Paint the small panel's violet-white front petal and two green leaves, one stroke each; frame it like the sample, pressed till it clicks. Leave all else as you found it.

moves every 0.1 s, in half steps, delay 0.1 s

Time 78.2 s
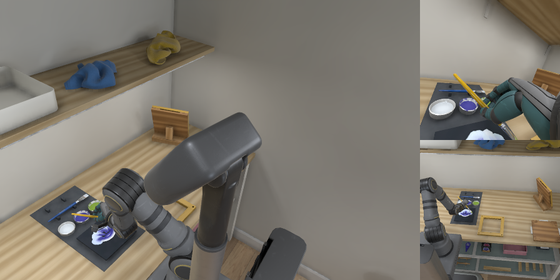C536 R412742444441579516480466592005t513530604i518548605m503548605e456643387

R555512456504516493500
R531506477503510495500
R513504491
hold
R500500500500500500500
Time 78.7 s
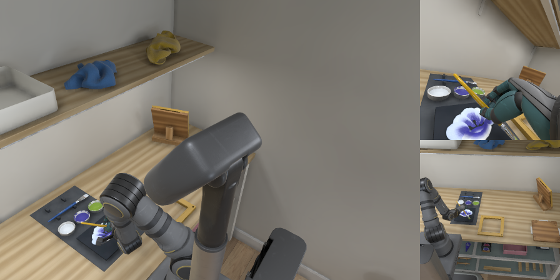C536 R421744437447581524488465593005t513530604i518548605m503548605e457642381

hold
hold
R499504502
R497508501499498502500
R495514502501496503500
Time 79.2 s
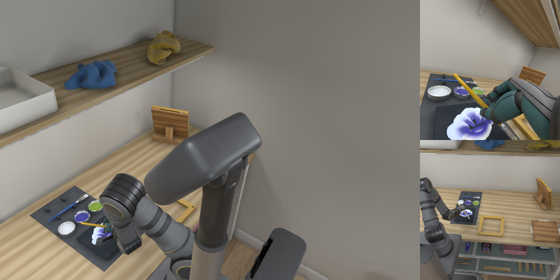C536 R421744436447581524487465593005t513530604i518548605m503548605e456642381

R491518500500496504500
R488522501502496505500
R487524500502496505500
R487520500501496503500
R483516498501496503500
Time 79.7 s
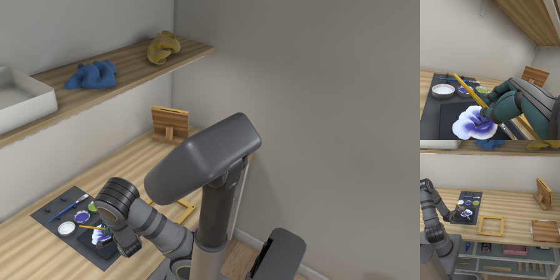C536 R419748436444579523486464592005t513530604i518548605m503548605e452646382

R481510498
R478506496
R473502496
R473500496
R471498495
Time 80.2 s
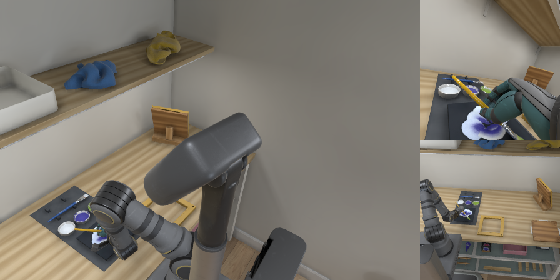C536 R414750435443579522485463592005t513530604i518548605m503548605e450649382

R474498494e496500485
R480494495
R488488497
R500480500
R507474499500498500500
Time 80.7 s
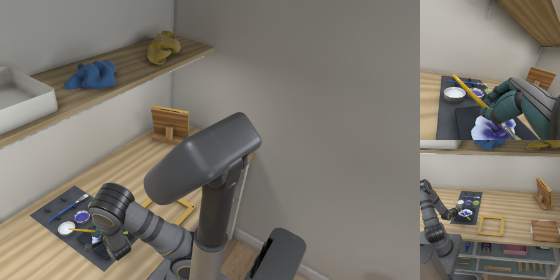C536 R410749434443579522485463592005t513530604i518548605m503548605e450649379

R509472495500490500500
R507474490499482502500
R501480485499470502500
R495486478497462501500
R491490473497454501500
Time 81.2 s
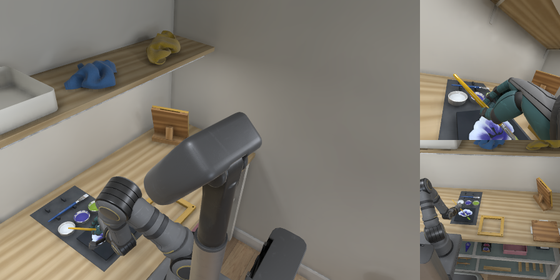C536 R411744432440579516475463590005t513530604i518548605m503548605e454644380

R490492471496450503500
R490492471498450504500
R489492472496450503500
R490494471497450501500
R492494471497450501500
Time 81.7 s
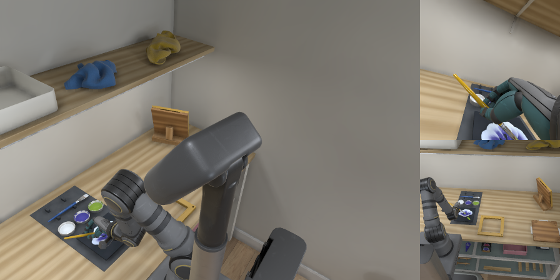C536 R409742425438578493446464576005t513530604i518548605m503548605e456643385

R502496474497450501500
R512498475496450503500e495512524
R528500480496450503500
R538502481497450501500
R545502482497450501500
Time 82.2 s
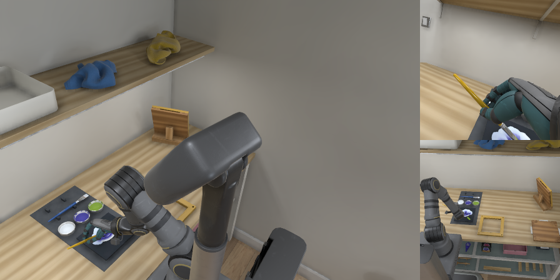C536 R411742419443577471423464553005t513530604i518548605m503548605e456644391

R546504483497450501500
R546504483496450500500
R546504483496450500500
R544506483496452500500
R538508481497458501500
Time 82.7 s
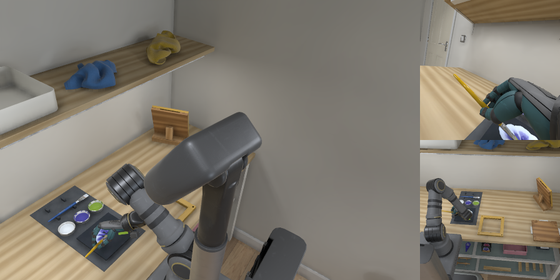C536 R421743415457576451410464524005t513530604i518548605m503548605e455649398

R528512483498468499500
R517516484498480499500e486522506
R508520484
R502522483500496500500
R499520484
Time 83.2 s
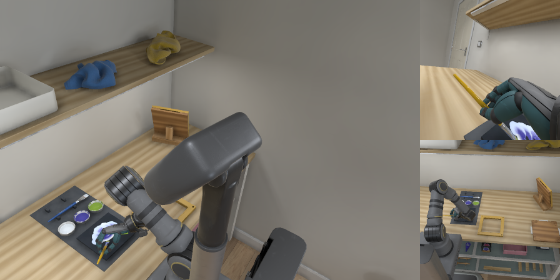C536 R426746411467575443407465507005t513530604i518548605m503548605e452654401

R500516482
R501512480
R502508479
R504504478
R506500474
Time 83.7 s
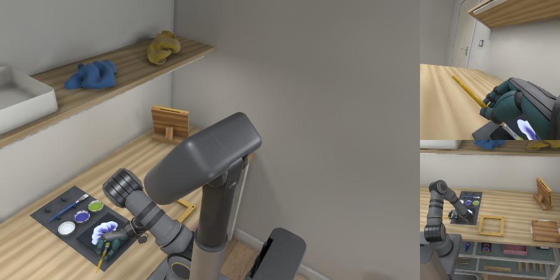C536 R426749407467576443407465507005t513530604i518548605m503548605e451655401

R507498472
R504498473
R504496478
R505492485
R505486494
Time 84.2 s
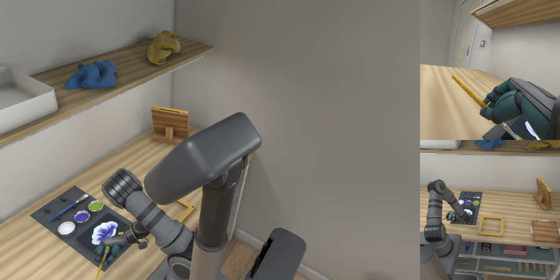C536 R427748401467576443407465507005t513530604i518548605m503548605e451654399

R504478506
R495474520502504501500
R482474533506508501500
R460480550513518500500e510478480
R441488562521526499500
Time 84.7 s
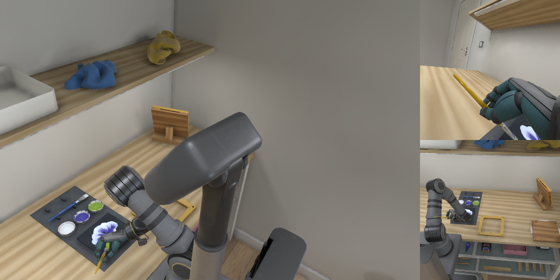C536 R426744404465577446407464509005t513530604i518548605m503548605e453650397

R422494573526532497500
R414498581530536497500
R411500583530536497500
R409504587528536498500e485508480
R412508590525530499500e477522489
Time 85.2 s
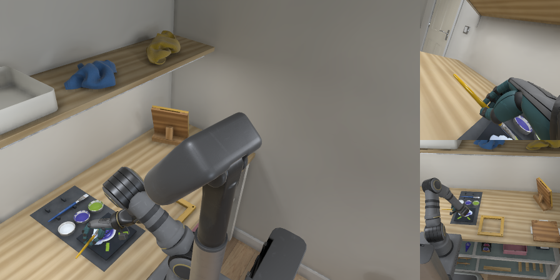C536 R409744420457585470410463523005t513530604i518548605m503548605e454647393

R412512593521526499500e470534499
R415516597519522498500
R414516598519522498500
R414518598519520498500
R414518598519520498500
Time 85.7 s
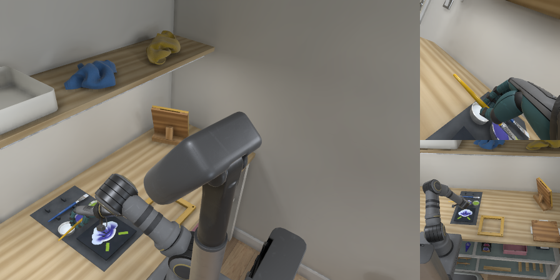C536 R391746440455589490414460532005t513530604i518548605m503548605e449653393

R414518598518520500500e472564520
R416518599518520500500e473572523
R416520599518520500500e477578524
R416520599517520497500e482584529
R418518596517520497500
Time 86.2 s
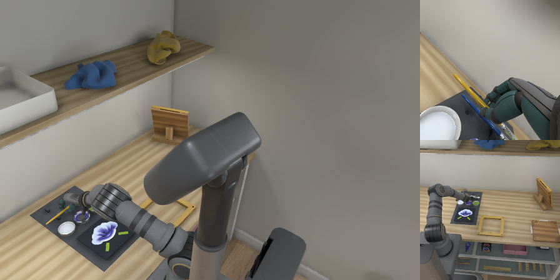C536 R373750460455589507419456539005t513530604i518548605m503548605e443667397

R423516589516518499500
R438514572513514500500
R455510551511510501500
R476506531
R489502514
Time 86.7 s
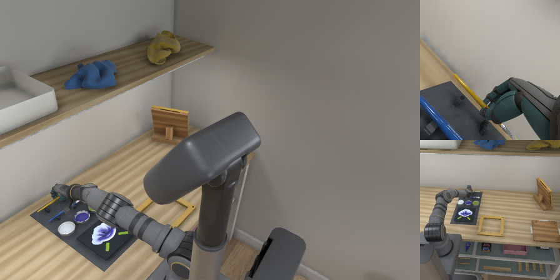C536 R359753476458588520423454543005t513530604i518548605m503548605e442683405

R497500505502502501500
hold
hold
hold
R500506500
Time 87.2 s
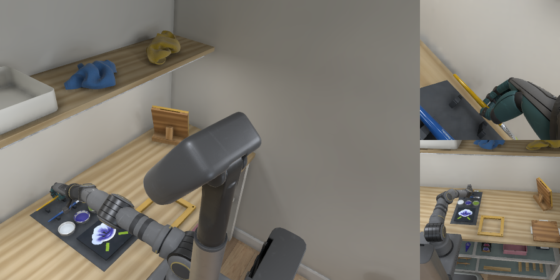C536 R358753477458588521423453543005t513530604i518548605m503548605e443686406

R500510500
R502518501
R502524501
R502526501
R502524501
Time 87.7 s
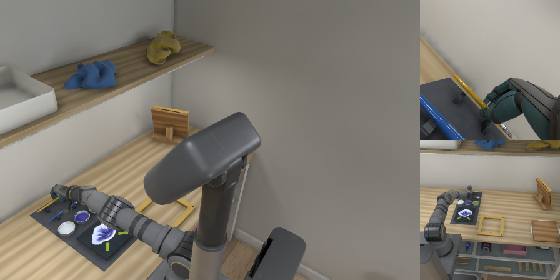C536 R358756477458588521423453543005t513530604i518548605m503548605e443688406

R500516500499498502500
R502512501
hold
R500502500500500500500
hold
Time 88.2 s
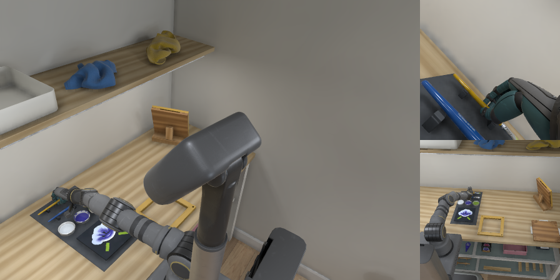C536 R358760477457588520423452543005t513530604i518548605m503548605e443691407

hold
hold
Rt498492500i500510500m500510500
Rt498487499m500511498
Rt497483498i499510499m500511498
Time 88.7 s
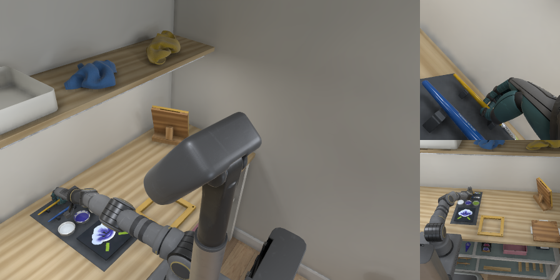C536 R358760477457588521423453543010t512528604i518551605m503551604e443691407

Rt499493500i500506500m500506500
Rt500501501i500501500m500500502
Rt502508503i500498501m500497502
Rt501508502
hold
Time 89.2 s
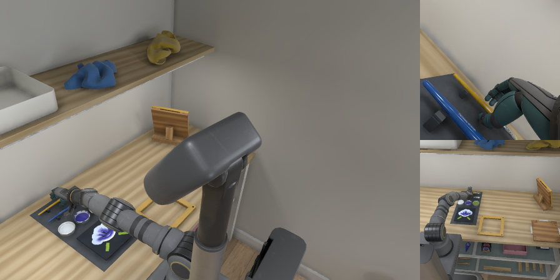C536 R358760477457588521423453543023t511522605i518558605m503557605e443691407

hold
Ri500499500
hold
hold
R502488501t501494499i500503500m500503500
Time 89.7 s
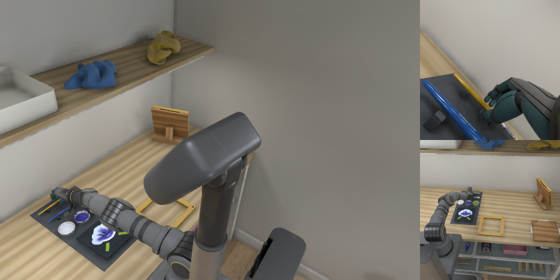C536 R358760477457588521423453543017t512526605i517556605m503556605e443691407

R505476498498500499500t501492499i500505500m500505500
R513458495496500498500
R526448493495500496500
R547446490491500491500
R567454486486500487500
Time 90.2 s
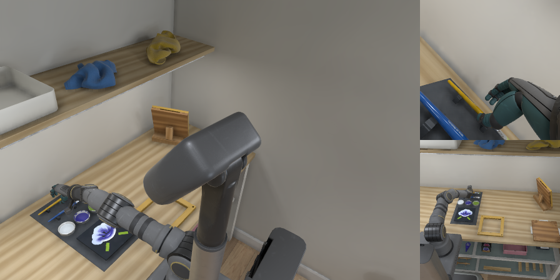C536 R361753476458589519423454544029t513518604i517560605m503561605e443685406

R588470478479500483500e514410485
R601486476475500479500
R611496474474500476500
R615500474473500473500
R615502474476500473500
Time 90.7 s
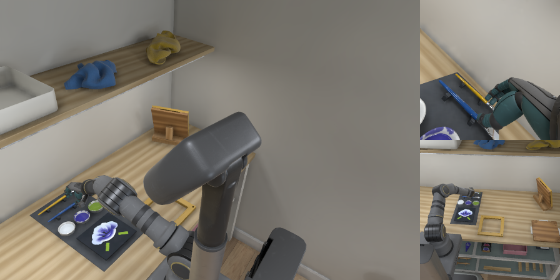C536 R380749472471595506418471549030t513518604i517561605m503561605e446667403

R615502474477500469500
R615504474480500468500e520456485
R615504474483500467500e515462483
R615504474484500465500
R615502474486500464500
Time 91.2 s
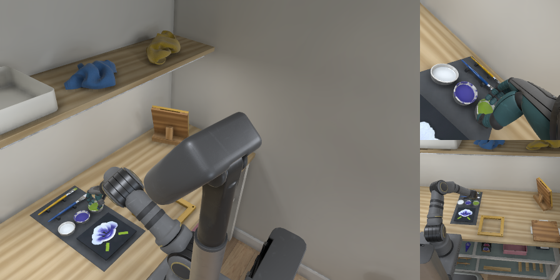C536 R404750466491599492414496552030t513518604i517561605m503561605e451656401

R615502474487500463500
R613502473490500462500
R603502475492500465500
R593504478493500468500
R570502485496500476500
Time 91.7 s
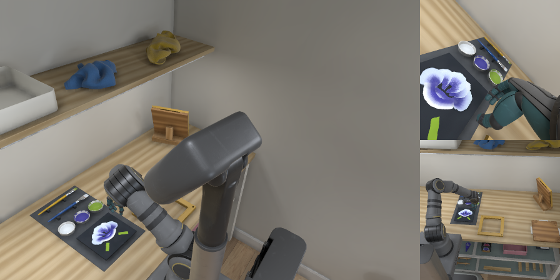C536 R428750460516598485417521551030t513518604i517561605m503561605e453650397

R550502489496500480500
R528500493
hold
hold
hold
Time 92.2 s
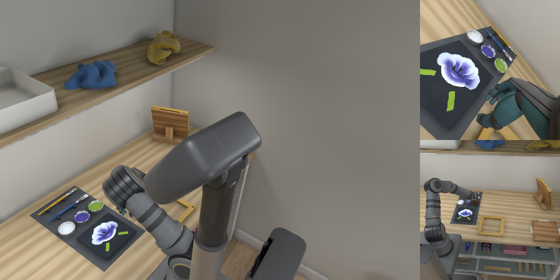C536 R436750458526595483419531551030t513518604i517561605m503561605e453649395

hold
R502506501
R502514501
R502526501
R498534499
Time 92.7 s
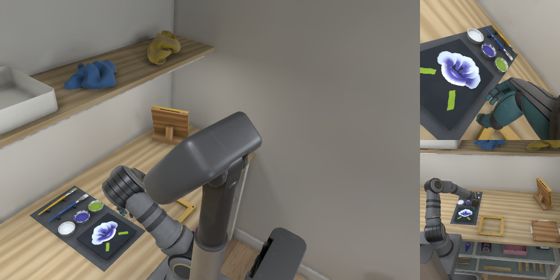C536 R436752458526595483420531551030t513518604i517561605m503561605e453649395

R496534494
R495528488
R491518482
R486508478
R482504473
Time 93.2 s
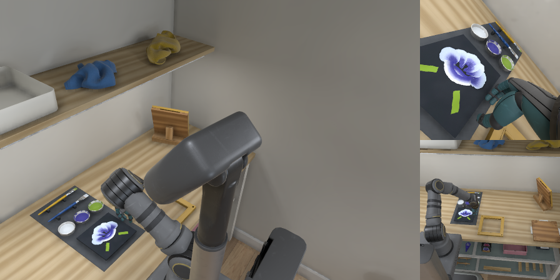C536 R435757456526595484420531551030t513518604i517560605m503561605e452652396

R481502471
R479502470i501502500
R481500471i501503500
R482500473
R486500478
